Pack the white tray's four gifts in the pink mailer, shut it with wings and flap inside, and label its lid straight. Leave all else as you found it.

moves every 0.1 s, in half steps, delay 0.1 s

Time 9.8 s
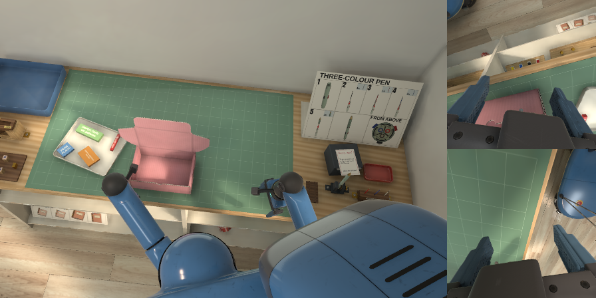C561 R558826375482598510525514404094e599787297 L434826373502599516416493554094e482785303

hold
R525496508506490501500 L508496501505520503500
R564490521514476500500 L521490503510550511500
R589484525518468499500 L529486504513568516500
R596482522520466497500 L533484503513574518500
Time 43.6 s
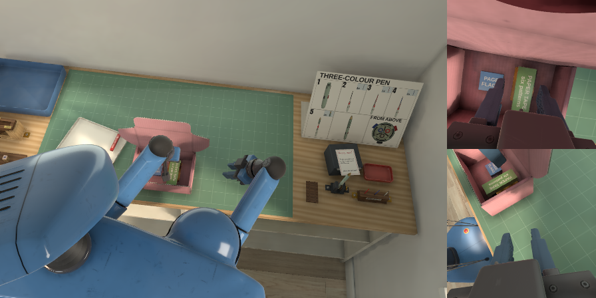C561 R521810397443577529545500589029e513786316 L465821414504594532599499490050e414782333

L398492497526506498500
L400494496526506496500
L402492496524506496500
L401492498524508496500
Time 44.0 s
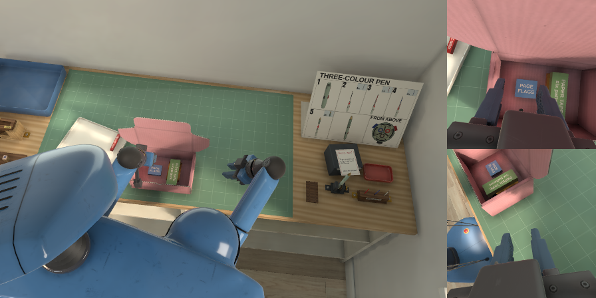C561 R521810397443577529545500589029e513786316 L443819414509587549599499484050e400788318

L401494500524508496500
L402498508520508497500
L404500520516510498500
L408506534510512501500
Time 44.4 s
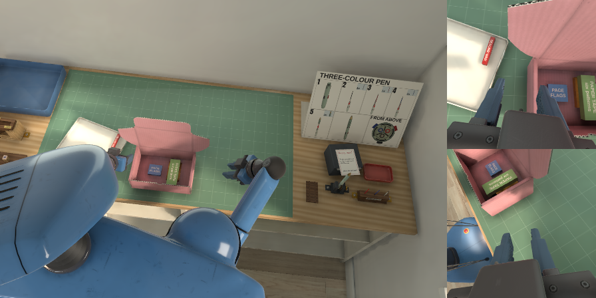C561 R521810397443577529545500589029e513786316 L422817414515577562598499478050e392789303

L413512541504514501500
L416514547502516500500
L422514546500514500500
L452506529500508502500
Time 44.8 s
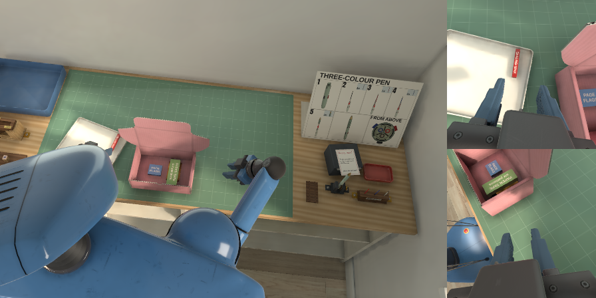C561 R521810397443577529545500589029e513786316 L402819422523574563594499467050e393789306

hold
hold
L502500498
L505502503500500500481
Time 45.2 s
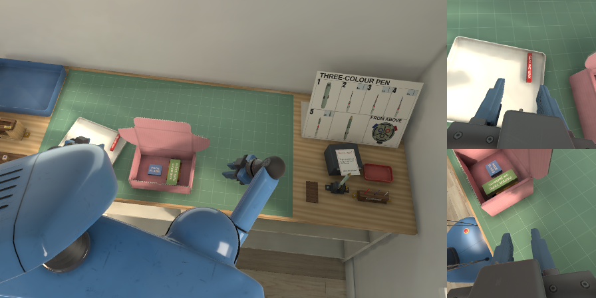C561 R521810397443577529545500589029e513786316 L396820426524574563593500464050e392789311

L518518524500498500500
L533532546500496500500
L540538555500494500500
L542540552
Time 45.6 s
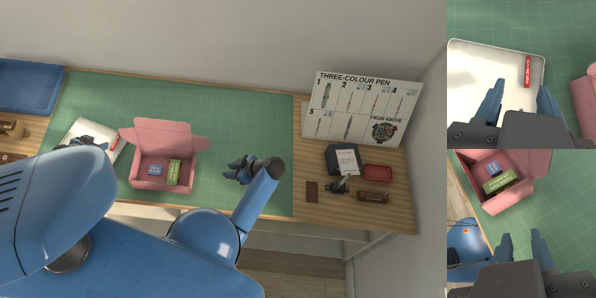C561 R521810397443577529545500589029e513786316 L400824431523574563594500465050e392788315

L535546547500498500500
L526550541500498500500
L516546526
L508540515
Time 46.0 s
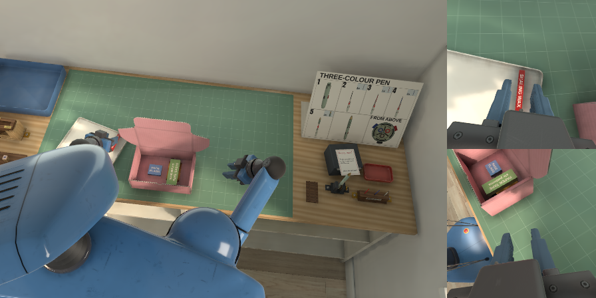C561 R521810397443577529545500589029e513786316 L407834442522574563594500467031e393787325

L505532507
L503526504
L500514502
hold
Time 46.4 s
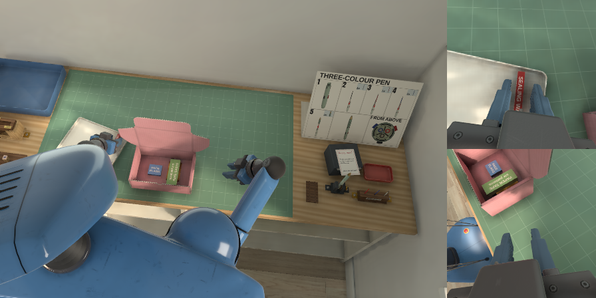C561 R521810397443577529545500589029e513786316 L409842444522574563595500467031e394786328

hold
L500500498500500500469
hold
hold
hold
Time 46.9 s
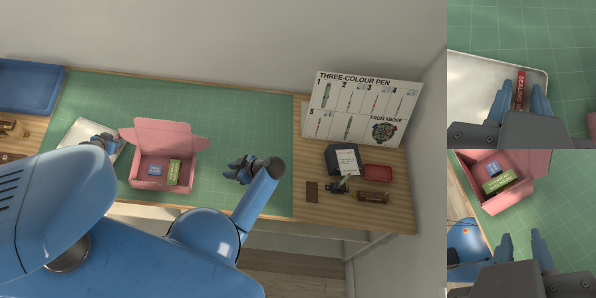C561 R521810397443577529545500589029e513786316 L409843444522574563595500467023e394786328

hold
hold
L500494500
L498466500
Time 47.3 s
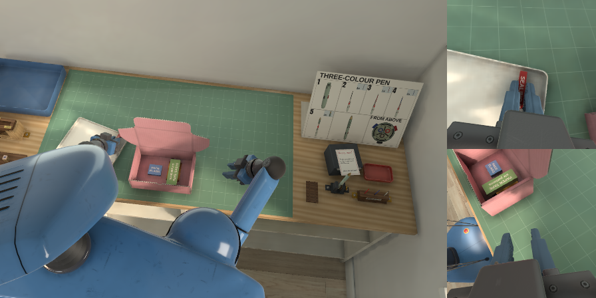C561 R521810397443577529545500589029e513786316 L409842444522574563595500467011e394786328

L492436501
L473422498500498500500
L456418492500496500500
L442420488500496500500
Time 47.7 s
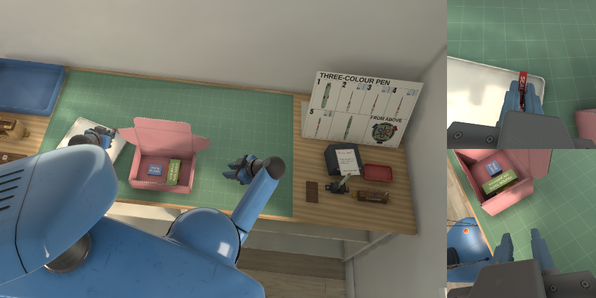C561 R521810397443577529545500589029e513786316 L405829444521574564595500468011e393786327

L435422481500496500500
L448428463500494500500
L473438443500490500500
L516466429500488500500
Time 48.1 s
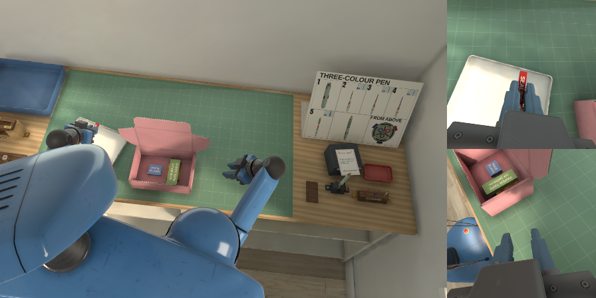C561 R521810397443577529545500589029e513786316 L393812438518574565596500473011e391787324

L551496422500490500500
L569512421500490500500
L574518426500490500500
L579520436500492500500
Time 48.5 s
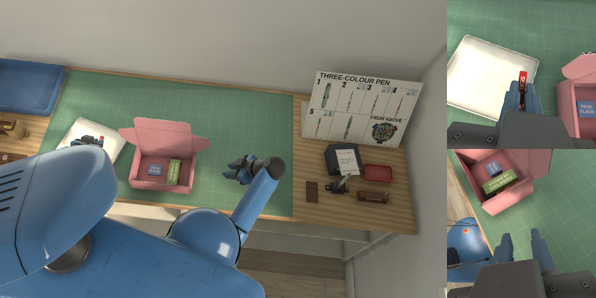C561 R521810397443577529545500589029e513786316 L404811421512574566598500481011e393789307

L587518449500492498500
L596518466500494498500
L600516481500494500500
L602514495
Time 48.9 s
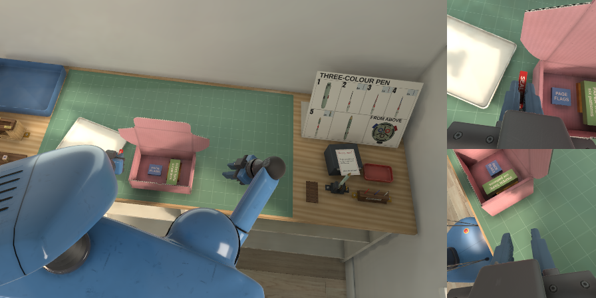C561 R521810397443577529545500589029e513786316 L424815411508574567599501487011e390789299

L604512507498496498500
L605512513498496498500
L599510514
L560506507500498500500
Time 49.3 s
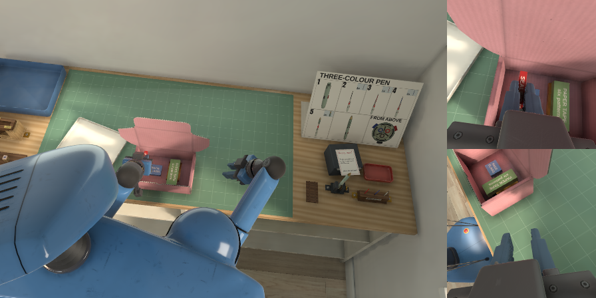C561 R521810397443577529545500589029e513786316 L447818413506574567600500491011e395789309

L518502501
hold
hold
hold
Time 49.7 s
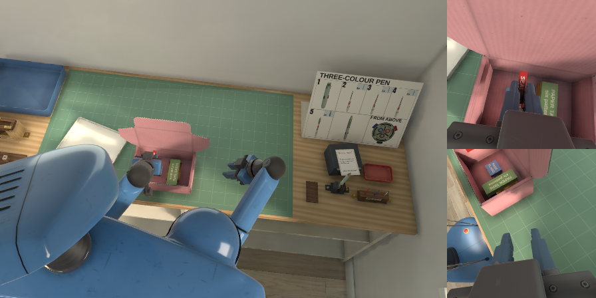C561 R521810397443577529545500589029e513786316 L452819413506574567600500491011e399788313

L499526510500502498500
L501554520
L502564514
L501562504
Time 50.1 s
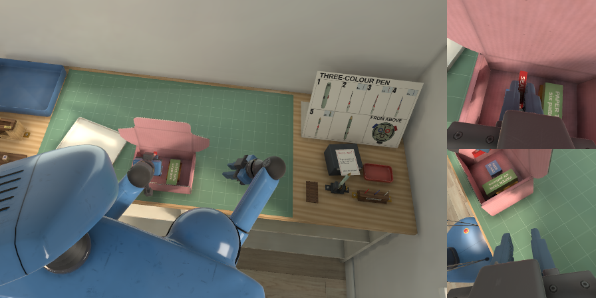C561 R521810397443577529545500589029e513786316 L452826416507574567600500491011e399788314

L500554498
L498546498
L498534498
L500522500
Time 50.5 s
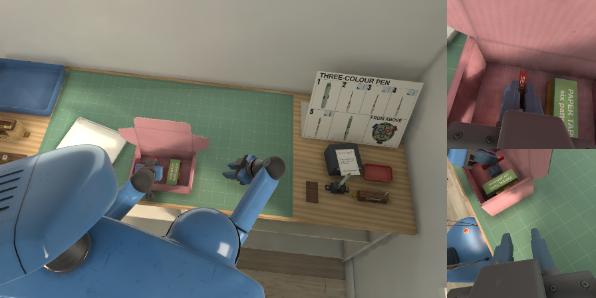C561 R521810397443577529545500589029e513786316 L452838416507574567600500490011e399788314

L502512500
hold
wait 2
L498498500500500500519
hold
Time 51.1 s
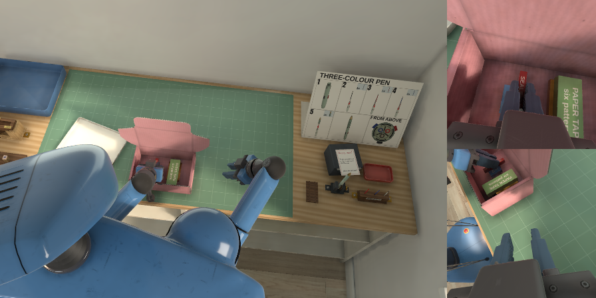C561 R521810397443577529545500589029e513786316 L452840416507574567600499490011e399788314

hold
hold
hold
hold
